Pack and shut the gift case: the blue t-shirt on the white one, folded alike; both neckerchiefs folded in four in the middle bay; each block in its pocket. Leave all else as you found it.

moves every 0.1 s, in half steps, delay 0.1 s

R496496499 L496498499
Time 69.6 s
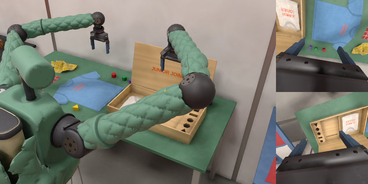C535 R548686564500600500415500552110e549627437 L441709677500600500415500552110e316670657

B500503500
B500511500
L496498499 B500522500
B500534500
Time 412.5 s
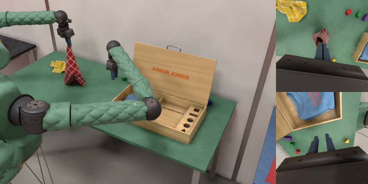C535 R463741645498600501450500413024e516718534 L381716706510598517587500450002e248666689

R465504539e487488552 L472552452
R465506539e486470553 L472556452503502499500
R465504539e485482552 L470556454504500498500
R462504540e479500561 L469556456
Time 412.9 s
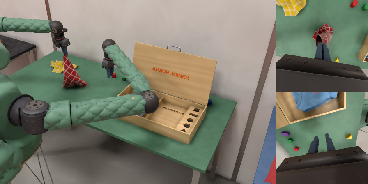C535 R455743655498600501450500413024e514714544 L374730696512597521587500450002e242671689

R461506541e477504564 L472554455502500497500
R459510545499500497500 L470560454e484532502
R459506547 L472556455503502499500
R455506550 L473554453
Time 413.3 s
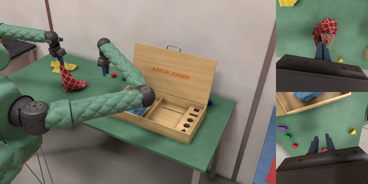C535 R446745665499600501450500413024e509713556 L368743686513597523586500450002e236676688

R452514550 L472560452500500500500
R450510553 L474556456
R450512553 L474556456e495526504
R447514554500500500500 L474556456e498524503
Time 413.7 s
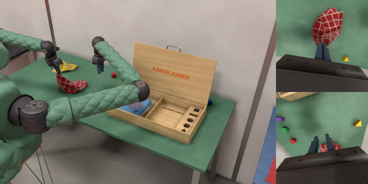C535 R436748676499600500450500413024e502715570 L363754678513597522587500450002e233682688

R450512553 L477550458e499526504
R456512548501500498500 L481544463e499524504
R461510541 L485538468
R470508531 L489528476
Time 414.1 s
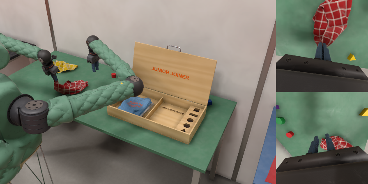C535 R426751687500600500450500413024e494716582 L358765671513597522587500450002e232686688

R480504520500500500500 L493516486
R490500508 L497506491
R497498501 L499500494
hold
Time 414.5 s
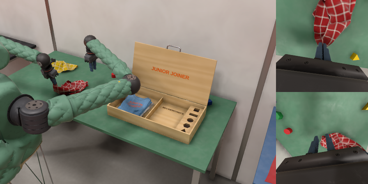C535 R423752690500600500450500413024e491716585 L357768669513597522587500450002e231688689

hold
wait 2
R503498495 L503496495
R504498493 L506496494
hold
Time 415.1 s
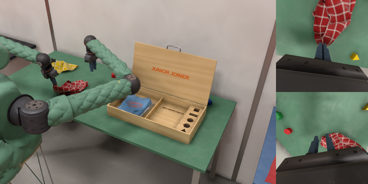C535 R424752690500600500450500413024e492716585 L358767669513597522587500450002e232688689

hold
hold
R494498501500494500516
R488498507500488500500
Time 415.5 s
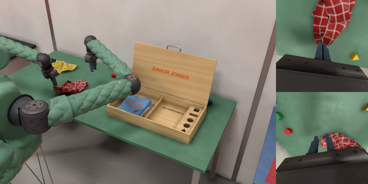C535 R423753690500600500453500412038e492716585 L358767669513597522587500450002e232688689

R481500511500482500500
R475502512500476500500
R471502515500472500500
R470502516500470500500
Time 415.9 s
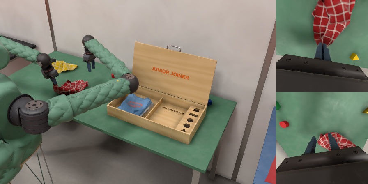C535 R418753693500600499467499406040e488716589 L358767669513597522587500450002e232688689

R469502518502468501500
R467504517502468501500
R470504516501470498500
R470504516501470498500
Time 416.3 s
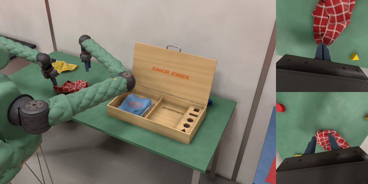C535 R411755697500600500490500401040e483717595 L358767669513597522587500450002e232688689

R470506516500468500500e471500529
R471506515500468500500
R471504515502470501500
R473506516502468501500
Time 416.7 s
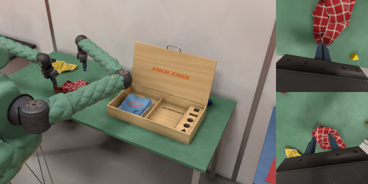C535 R405757701500600500513500401040e479716599 L358767669513597522587500450002e232687689

R473506516500468500500
R475506512500470500500
R473506511500470500500
R475506512502470501500
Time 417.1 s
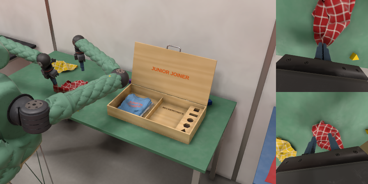C535 R399759705500600500536500407040e474717604 L358767669513597522587500450002e232687689

R475506512502470501500
R476508511500468500500
R476508511500468500500
R476508511500470500500e470502523
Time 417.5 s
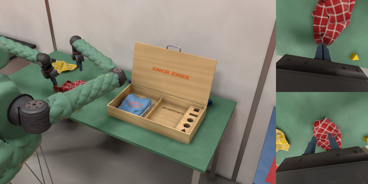C535 R394761708500600500557500418040e469718607 L358767669513597522587500450002e232687689

R475508510500470500500
R476508511502470501500
R477510509502470501500
R477510509501468498500
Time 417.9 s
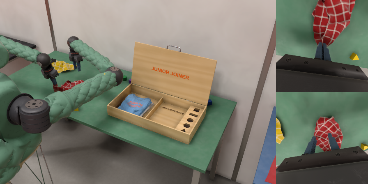C535 R389764711500600500574500433040e465718610 L358767669513597522587500450002e233687689

R478508507501470498500
R483506508500476500500
R488504504502482501500
R492502502502488501500
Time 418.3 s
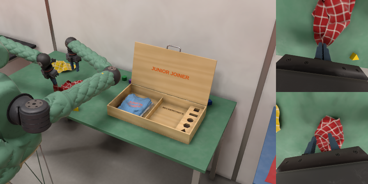C535 R384766713500600500586500449040e462719612 L358767669513597522587500450002e233687689

R497500498
hold
R499496497500500500500
hold
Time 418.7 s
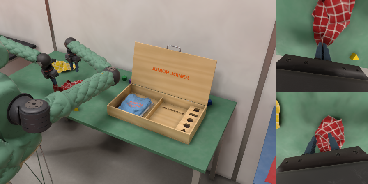C535 R384766713500600500587500450040e461719613 L358767669513597522587500450002e233687689

R499496497500498500510
R501500496500494500500
R499506494500490500500
R496510495500484500500
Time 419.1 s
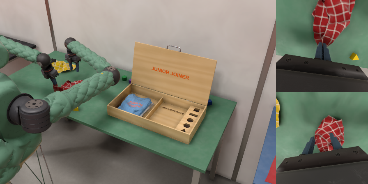C535 R384768713500600500589500455050e461719613 L358767669513597522587500450002e233687689

R494512494500478500500
R493516493500474500500
R494518491500472500500e491508506
R492518490500472500500
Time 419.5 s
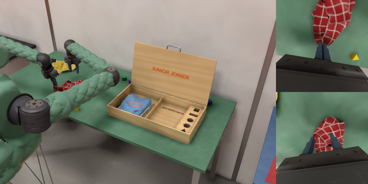C535 R382772712500600500596500473050e461720613 L358768669513597522587500450002e233687689

R494516491502472501500
R493516493502472501500
R493518493500472500500
R493516493500474500500
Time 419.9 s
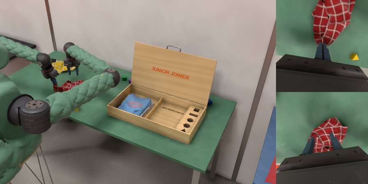C535 R381776711500600500600500491050e461722613 L358767669513597522587500450002e233688689

R493514493500478500500
R497510493500484500500
R497506493500488500500
hold
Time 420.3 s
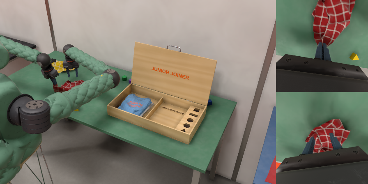C535 R380778710500600500600500505050e461724613 L358767669513597522587500450002e233688689

R499498497
hold
hold
R503502495500494500484
R504508493500486500500
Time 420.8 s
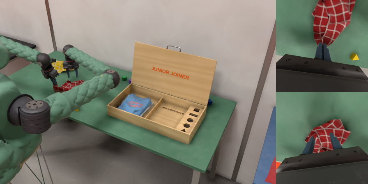C535 R380779710500600500600500506050e461724613 L358767669513597522587500450002e233688689

R507514490500476500500
R507518490502470501500
R508520491502466501500
R508522491500466500500e497508501
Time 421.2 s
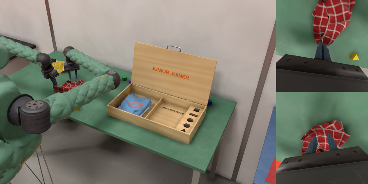C535 R381783708500600500597500524034e463726611 L358767669513597522587500450002e233688689

R504526493500470500500
R503528495500476500500
R501532496500486500500
R501530498
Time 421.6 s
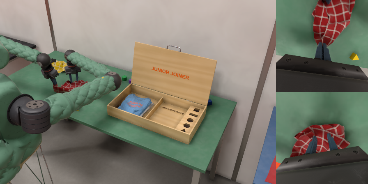C535 R382790708500600500590500544034e463728610 L358767669513597522587500450002e232688689

R499524497
R499514497
R499504497
hold
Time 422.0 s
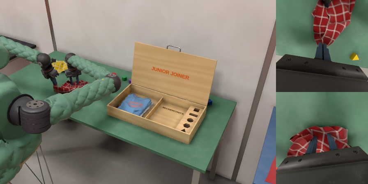C535 R382794708500600500590500544034e462730610 L358767669513597522587500450002e233688689

R502498497
hold
hold
hold
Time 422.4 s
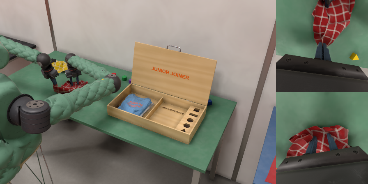C535 R382795707500600500590500544034e463730610 L358767669513597522587500450002e233688689

hold
R499496497500500500497
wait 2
R501496498500500500497
hold
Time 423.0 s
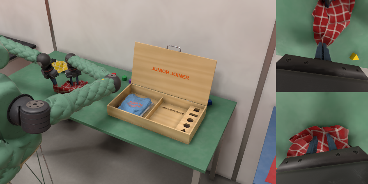C535 R382794708500600499590500544028e462730610 L358767669513597522587500450002e233688689

R499498497500500500497
R499498497
R501496498502500501497
hold
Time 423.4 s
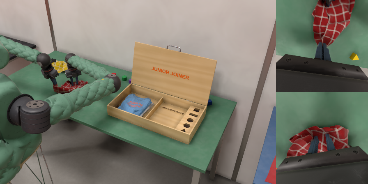C535 R382794708500600500590500544022e462730610 L358767669513597522587500450002e233688689

R501498496500500500497
hold
R499496497500500500497
hold
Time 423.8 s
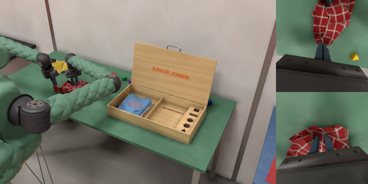C535 R382794707500600500590500544016e462731610 L358767669513597522587500450002e233688689

R501496498500500500497
hold
R501498498500500500497
hold
